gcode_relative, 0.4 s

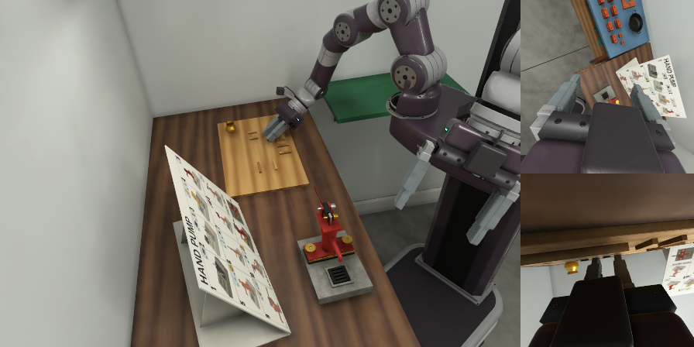R 245 -585 30, 79 -22 -57, 26 96 0, 25. L 517 140 403, 51 -5 -86, 42 -86 30, 94. Base. Camera 909 292 815, -43 -62 -66, -77 63 -8

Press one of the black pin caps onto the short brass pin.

T1 G91 G1 X-0.6 Y-1.0 Z0.0 A0.0 B0.0 C0.0 S0.1
T2 G91 G1 X0.0 Y0.3 Z0.0
